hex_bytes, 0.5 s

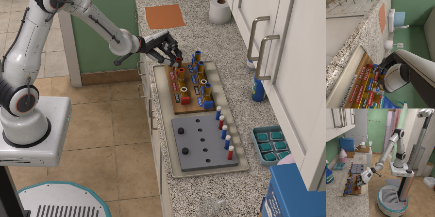R 52 1260 1532, 77 61 -17, 22 -1 97, 16, tips 13 48 175, 34 84 177, 8 88 177, -15 61 80, -31 59 72. Camera 1352, 0 71 71, 100 0 0

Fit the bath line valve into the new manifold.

7CB8017E67ED7FE7EDFA07836AC8768308A38438058A084A800800800800800800
